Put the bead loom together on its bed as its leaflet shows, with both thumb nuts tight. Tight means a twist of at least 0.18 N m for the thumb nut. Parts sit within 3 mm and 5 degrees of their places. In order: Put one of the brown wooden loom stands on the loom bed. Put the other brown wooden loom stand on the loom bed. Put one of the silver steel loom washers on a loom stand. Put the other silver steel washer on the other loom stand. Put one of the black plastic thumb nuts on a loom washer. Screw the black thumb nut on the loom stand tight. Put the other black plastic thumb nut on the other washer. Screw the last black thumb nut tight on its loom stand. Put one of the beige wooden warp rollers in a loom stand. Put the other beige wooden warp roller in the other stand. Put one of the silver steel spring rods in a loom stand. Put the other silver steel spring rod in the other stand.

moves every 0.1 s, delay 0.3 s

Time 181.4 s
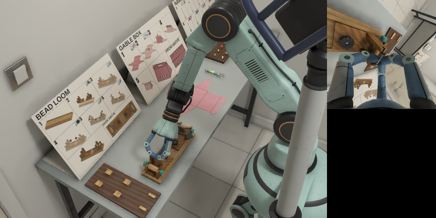C545 R495747435466575443462434435005t500482633i505504633m493505633e544619456

R499504499
R499503499
hold
hold
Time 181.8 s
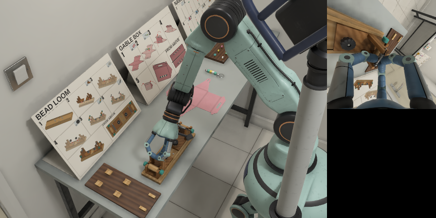C545 R495748435466575443462434435005t500482633i505504633m493505633e543620457

hold
Rt500504498i498497496m503498497
Rt500500499i507503498m494502499
Rt500497500i513506499m489506500
Rt500496500i512506500m488506500
Rm491505501
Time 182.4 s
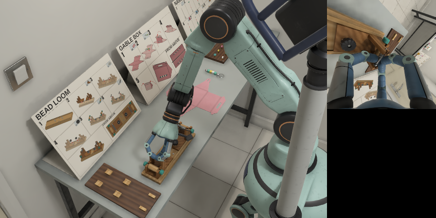C545 R495749435466575443462434435006t500482633i505504633m493505632e543620457

Rt500498500i504502501m496502501
hold
Rt500500501
Rt500501500
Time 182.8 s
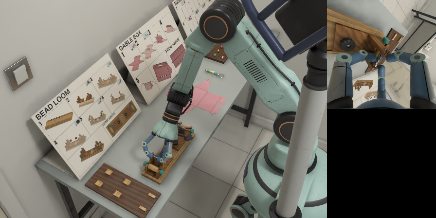C545 R494749435466575443462434435026t500478632i517510632m482511632e543620457

Rt500501500
hold
hold
hold
R503494505t500495500i504503500m496502500
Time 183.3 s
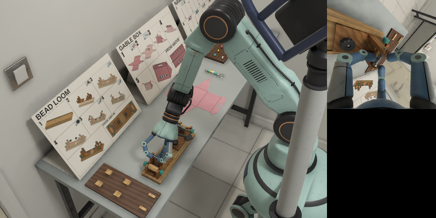C545 R494749435466575443462434435027t500478633i518511633m481511633e543620457

R506486509t500488502i515508507m486508507
R509476511t500483510i519511512m481511512
R511468511t500479513i516509511
R513462509i512507507m488507507
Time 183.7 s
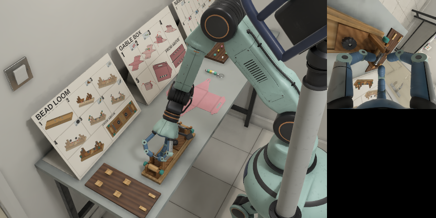C545 R495747436466575443462434435031t500476633i520512633m480512633e544620457

R515458506
R516456504t500497502i504502502
R517456504t500499500
R516459503t500499500
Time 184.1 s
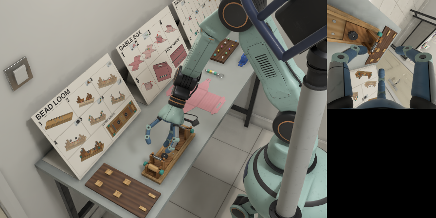C545 R500732441465575444462434435075t500454646i539523645m461523645e555610455

R514462503
R510471502
R507480502
R503490501
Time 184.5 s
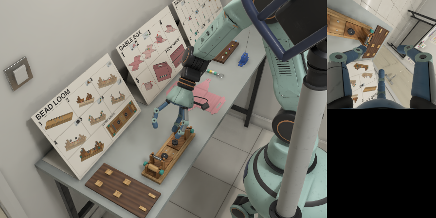C545 R507715442465575444462434435080t500453647i542524647m459524646e571599447

hold
hold
hold
hold
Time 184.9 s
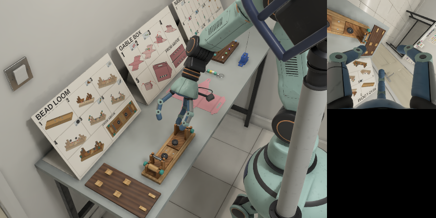C545 R510706443466575444462434435080t500452647i542524647m459524646e579596442

hold
hold
hold
hold
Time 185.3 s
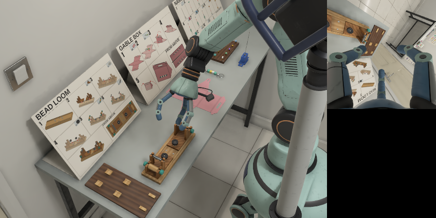C545 R510706443466575443462434435080t500452647i542524647m459524646e578596442

hold
hold
hold
hold
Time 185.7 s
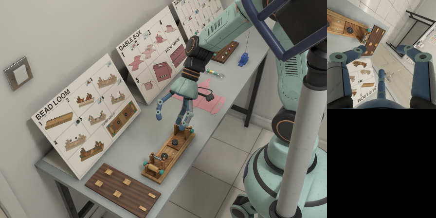C545 R510706443466575443462434435080t500452647i542524647m459524646e578596442

done
